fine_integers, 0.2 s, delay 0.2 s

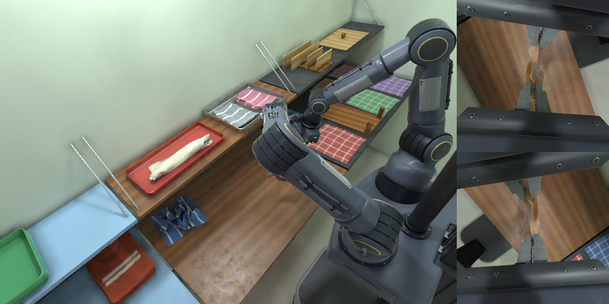R 422 -33 302, 20 9 -97, 85 -50 13, 3. L 463 40 303, 4 -21 -98, -88 46 -14, 7. Base. Camera 50 659 1013, 55 -48 -69, -72 -69 -10
42174,-3301,30226,26827,15516,3485,314,46273,4025,30304,15601,-26181,3148,750,0,0,0

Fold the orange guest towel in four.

43748,-4132,34863,24714,17120,4669,70,46420,3786,34913,18446,-25321,4769,484,-1,16,2
